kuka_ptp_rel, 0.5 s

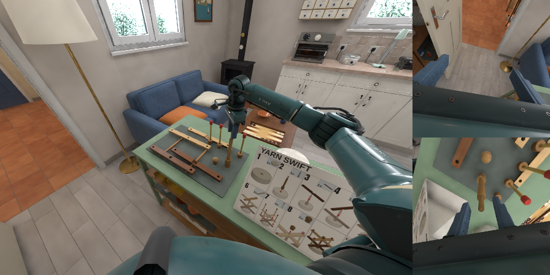R joints 76 40 -68 77 -104 100 -51, 549 -266 243, 0 -1 -100, 100 -8 0, 40. L joints 57 127 -9 141 -93 86 73, 280 443 555, 64 59 -50, 68 -73 0, 110. Torso joints 435. Base. Head -16 40. Camera 111 -23 623, 74 -21 -64, -27 -96 0

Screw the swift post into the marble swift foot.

R: PTP_REL {A1 -4.48, A2 -0.30, A3 -1.68, A4 -1.17, A5 -2.29, A6 -5.57, A7 -0.68}
L: PTP_REL {A1 0.07, A2 0.01, A3 -0.04, A4 0.02, A5 0.01, A6 0.00, A7 -0.02}
